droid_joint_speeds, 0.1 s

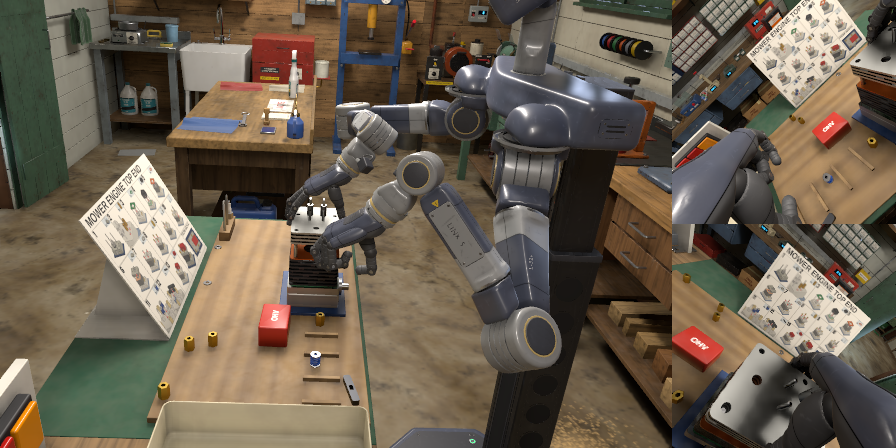R joints 21 80 -86 114 44 -98 88, 438 -21 195, 1 1 -100, 100 -1 1, 96, tips 14 -7 124, 21 112 120, 4 111 122, -12 111 119, -28 105 102. L joints 75 51 -58 129 56 -101 18, 394 268 226, 0 0 -100, -99 16 0, 24, tips 17 -19 106, 16 -74 108, 6 -43 74, -10 -40 66, -22 -39 59. Torso joints 641. Base. Camera 456 1158 722, -4 -91 -41, -100 2 6

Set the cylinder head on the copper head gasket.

[0.01, 0.00, 0.00, 0.00, 0.00, 0.00, 0.00, 0.07, 0.012, -0.005, -0.002, 0.000, 0.000, 0.000, 0.000, 0.000, 0.000, 0.000, 0.000, 0.000, 0.000, 0.000, 0.000, 0.00, 0.00, 0.00, 0.00, 0.00, 0.00, 0.00, 0.75, 0.000, 0.000, 0.000, 0.000, 0.000, 0.000, 0.000, 0.000, 0.000, 0.000, 0.000, 0.000, 0.000, 0.000, 0.000, 0.000, 0.000, 0.000, 0.00]
